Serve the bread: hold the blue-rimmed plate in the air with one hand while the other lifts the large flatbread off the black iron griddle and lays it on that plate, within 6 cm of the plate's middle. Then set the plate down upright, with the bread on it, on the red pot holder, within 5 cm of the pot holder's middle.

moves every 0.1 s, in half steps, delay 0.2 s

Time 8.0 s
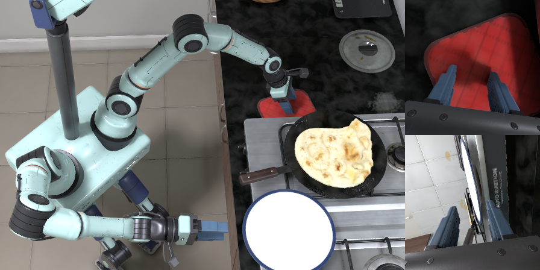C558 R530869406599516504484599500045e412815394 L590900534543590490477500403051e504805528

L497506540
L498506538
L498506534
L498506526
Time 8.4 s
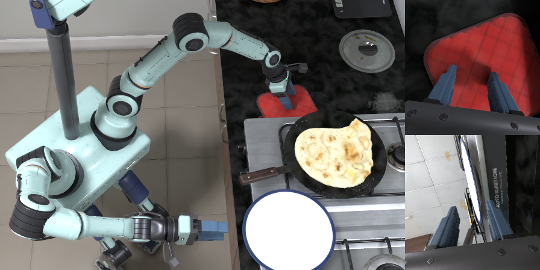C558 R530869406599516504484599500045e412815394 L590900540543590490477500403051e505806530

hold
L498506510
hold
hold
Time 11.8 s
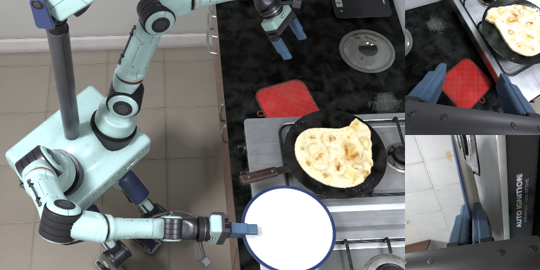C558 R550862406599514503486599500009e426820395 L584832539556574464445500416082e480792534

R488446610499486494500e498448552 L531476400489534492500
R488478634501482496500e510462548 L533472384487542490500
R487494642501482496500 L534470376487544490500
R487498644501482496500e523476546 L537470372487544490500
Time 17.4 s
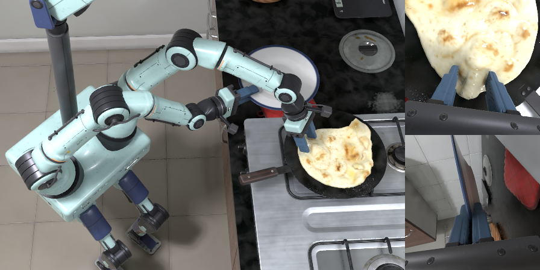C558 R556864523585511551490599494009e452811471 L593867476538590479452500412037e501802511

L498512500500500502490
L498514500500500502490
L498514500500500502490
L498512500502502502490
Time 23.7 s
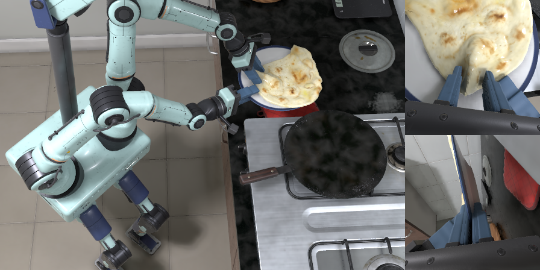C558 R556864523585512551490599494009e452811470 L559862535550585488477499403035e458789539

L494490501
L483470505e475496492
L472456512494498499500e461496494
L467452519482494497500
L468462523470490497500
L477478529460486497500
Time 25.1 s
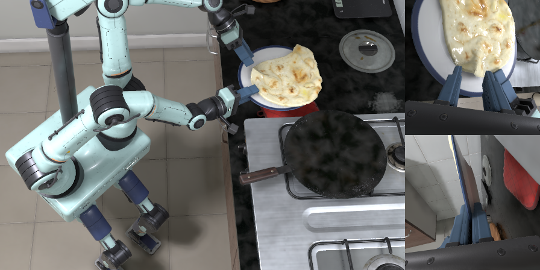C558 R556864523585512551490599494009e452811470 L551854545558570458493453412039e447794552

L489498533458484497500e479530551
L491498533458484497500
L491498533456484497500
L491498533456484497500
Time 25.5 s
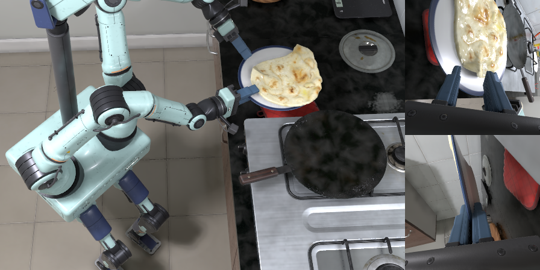C558 R556864523585512551490599494009e452811470 L550854551563557448500433426038e444798560

L490498535456484497500
L490498535456484499500
L492500535456484499500
L493504531456486499500
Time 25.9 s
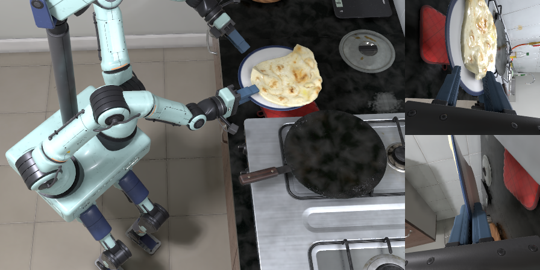C558 R556864523585512551490599494009e452811471 L548854555569544442504418443038e441803566

L492514527456490499500
L493526519455494501500
L494536511459500501500
L497538504467504503500e504558549
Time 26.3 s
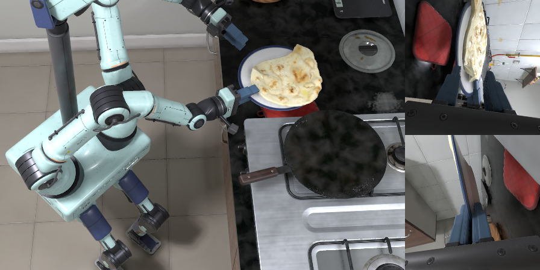C558 R556864523585512551490599494009e452811471 L547855561574526438507405469038e438812576

L498534500475504502500e506548539
L498526500484504501500
L498516500489502502500
L498508500494502501500
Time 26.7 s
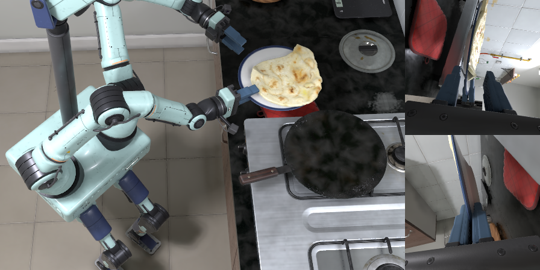C558 R557864523585512551490599494009e452811470 L547860562573515433508401487038e439819582

hold
hold
L500500500
hold
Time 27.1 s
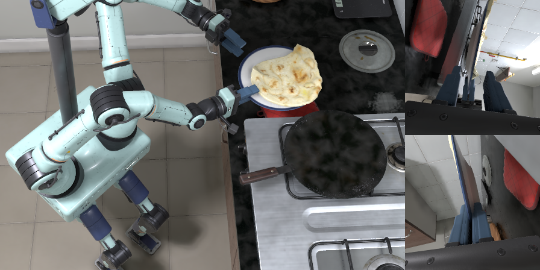C558 R556864523585512551490599494009e452811471 L546862562572512432509401492038e439822584

L502500498
L512502488
L524502476500500500497
L536504465
L543506460
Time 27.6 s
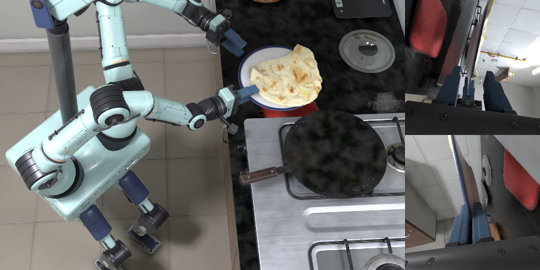C558 R556864523585512551490599494009e452811471 L548862561572512432509401492038e441822584

L545506459
L543506458502498500500
L538506464
L531504471502498500497
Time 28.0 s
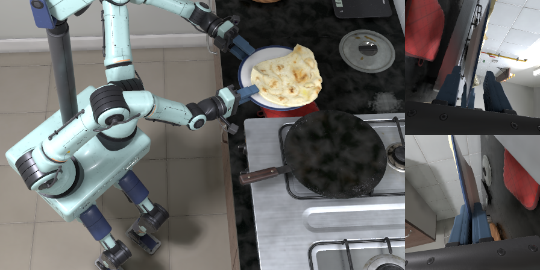C558 R556864523585512551490599494009e452811471 L555863554572512432509401492035e446823586

L519502481500500500500
hold
hold
hold
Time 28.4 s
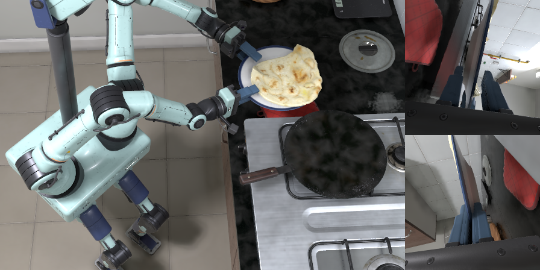C558 R557864523585512551490599494009e452811471 L559864550572513432509401491032e449823586

L498500500500500500468
hold
hold
hold
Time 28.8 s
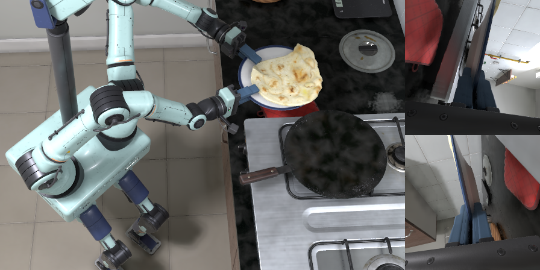C558 R557864523585511551491599493009e452811471 L560864550572513432509401490008e450823586

hold
hold
hold
hold
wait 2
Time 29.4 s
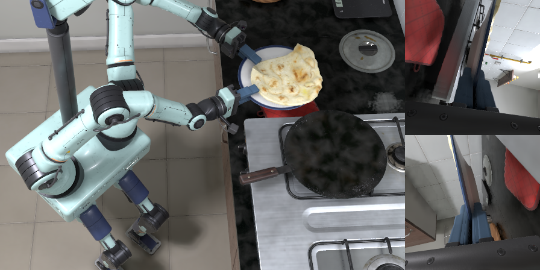C558 R556864523585511551491599493009e452811471 L559864550572514432510401489008e450823586

hold
L500494500
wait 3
R500500500502500502526
hold
hold
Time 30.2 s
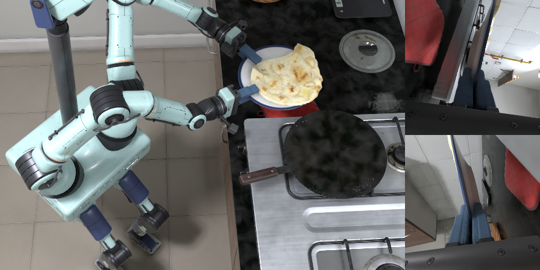C558 R557864523585511551491599494010e452811471 L560864550572515432510401489008e450822586

hold
hold
hold
R496500497
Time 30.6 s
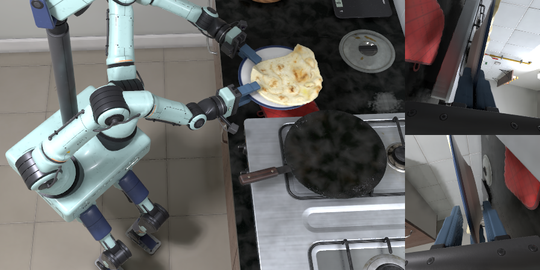C558 R557864523585512551490599494035e452811470 L560864550572515432511401490008e450822586

R484498489
R465494480
R446492469 L498496500
R431490460
R426490456
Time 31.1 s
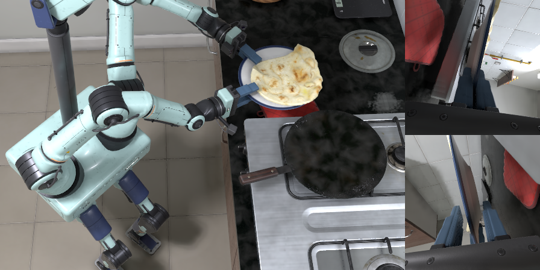C558 R553863521585512551490599494035e449808468 L560864550572515432511401490008e450822586

R428490456 L502496500
R441492464e461468475 L514494510493496495500
R456494474 L529498523491490492500
R474496486 L537524532491488492500
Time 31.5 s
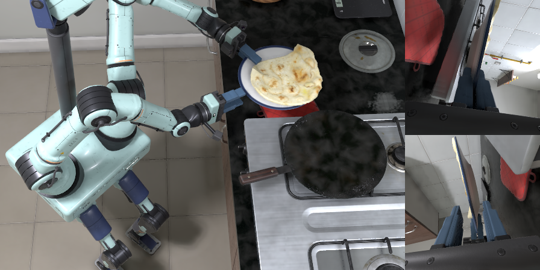C558 R542862514585512551490599494035e442801463 L560864550572515432511401490008e451822586

L539556533493488495500e520576542
L534584528496490497500
R500500500 L529596523498492500500
L519592517503494505500
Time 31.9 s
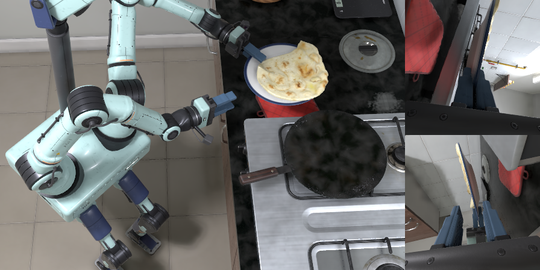C558 R537861512585512551490599494035e440800462 L565868555576511436509401493008e453828589

L513582510507496509500
L506564499509496510500
L504548490507498507500
L501534484
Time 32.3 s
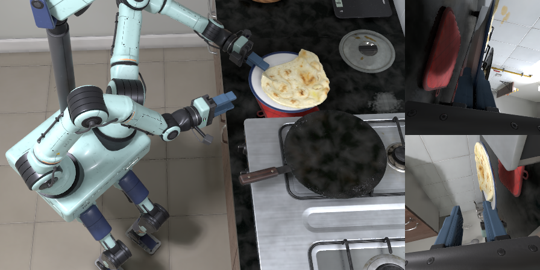C558 R537861512585512551490599494035e440800462 L569884558578516440514401491008e458837594

L501526484
L500522486
L499520492
L499514496
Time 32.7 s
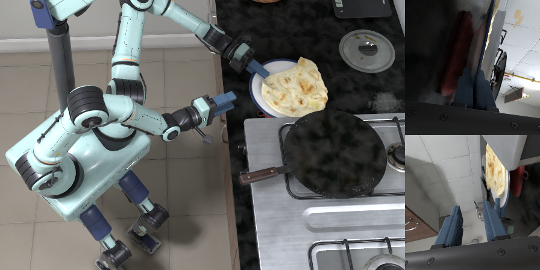C558 R537861512585512551490599494035e440800462 L569891556578523441519403487008e460839594

hold
hold
hold
L500496500497500495510
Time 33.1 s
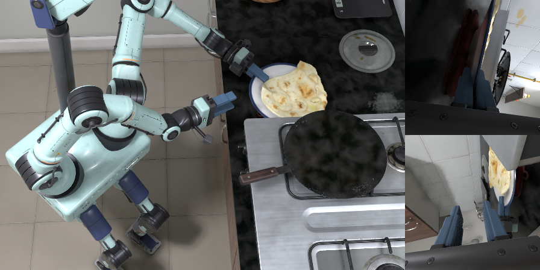C558 R537861512585512551490599494035e440800462 L569895555578522441519403487008e460842595

hold
hold
hold
L500500502500500500514
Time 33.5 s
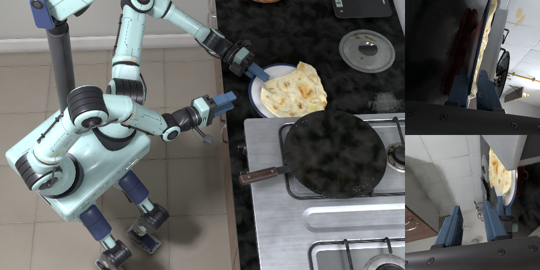C558 R537861512585512551490599494035e440800462 L569894555578521441517402488019e460843595

hold
L498498500500500500516
hold
L498500500
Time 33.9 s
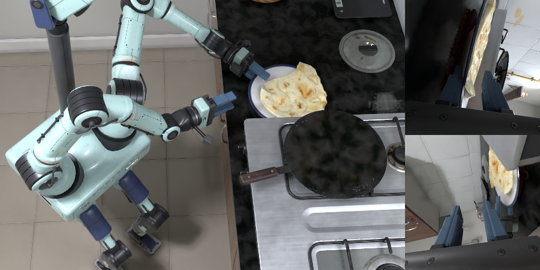C558 R537861512585512551490599494035e440800462 L570894555578520441517402488046e460843595

hold
L498502502
L488500510
L474500522
L461500530
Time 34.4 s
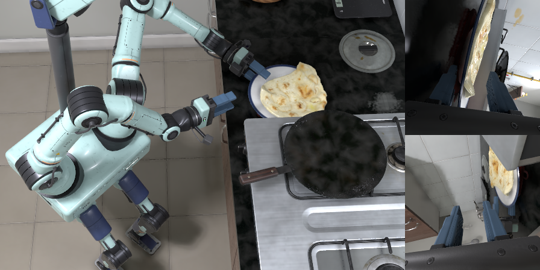C558 R537861512585512551490599494035e440800462 L569894555578520441517402489049e460843595

L454500535
L449498536
L449492538
L447472542
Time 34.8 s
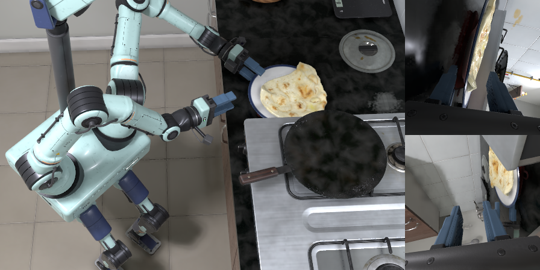C558 R537861512585512551490599494035e440800462 L563894560578520441517402489049e454840595

L444450544
L447434542e454440470
L452430535e459442467
L463442526e468456472
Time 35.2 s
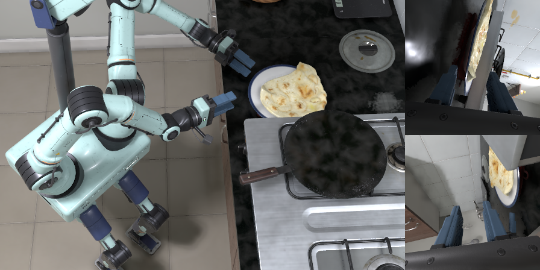C558 R537861512585512551490599494035e440800462 L554889567578520441517402488049e447832591

L475458518e479468478
L486476510e490482488
Le495492495
hold
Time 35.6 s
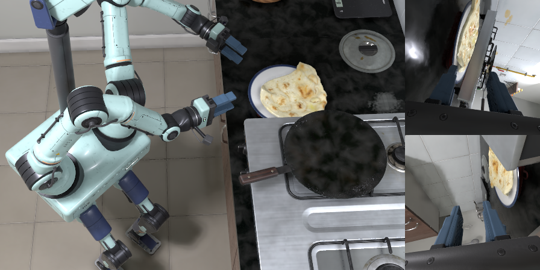C558 R537861512585512551490599494035e440800461 L548880571578521441517402488049e442826587

L500500502
hold
hold
hold
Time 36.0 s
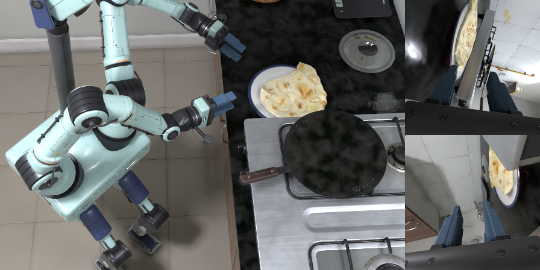C558 R537861512585512551490599494035e440800462 L547879572578520441517402489049e442826587

hold
hold
hold
hold
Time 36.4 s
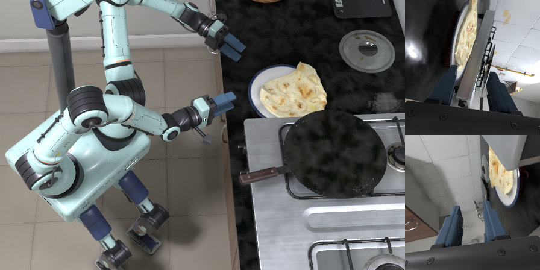C558 R537861512585512551490599494035e440800462 L547879572578520441517402489049e442826587

hold
hold
hold
hold
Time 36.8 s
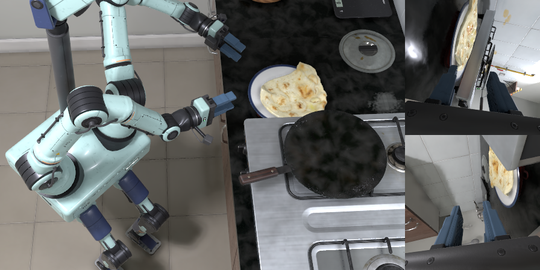C558 R537861512585512551490599494035e440800462 L547879572578520441517402489049e442826587

done
